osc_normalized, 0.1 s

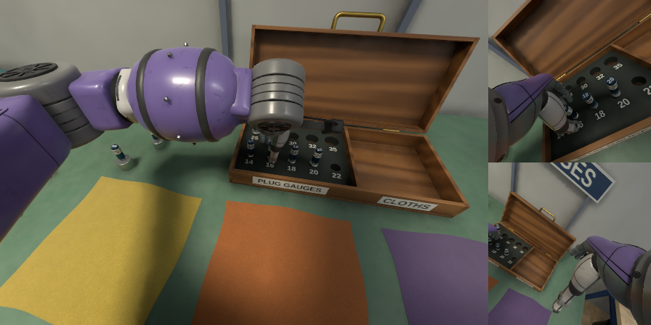R 390 -352 403, 0 0 -100, 100 0 0, 96, tips 15 -12 123, 21 106 124, 4 106 125, -13 107 122. L 516 -6 60, 2 1 -100, -100 0 -2, 42, tips 15 -18 124, 21 -76 125, 4 -75 126, -13 -75 122. Base. Head 9 49. Camera 184 12 385, 65 10 -75, 15 -99 0

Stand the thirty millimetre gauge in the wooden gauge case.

[0.000, 0.000, 0.000, 0.000, 0.000, 0.000, -1.00, 0.000, 0.000, 0.000, 0.000, 0.000, 0.000, 0.000, 0.000, 0.000, 0.000, 0.000, 0.000, 0.000, 0.000, 0.015, 0.000, 0.000, 0.000, 0.10, 0.000, 0.000, 0.000, 0.000, 0.000, 0.000, 0.000, 0.000, 0.000, 0.000, 0.000, 0.000, 0.000, 0.000, 0.000, 0.000, 0.000]
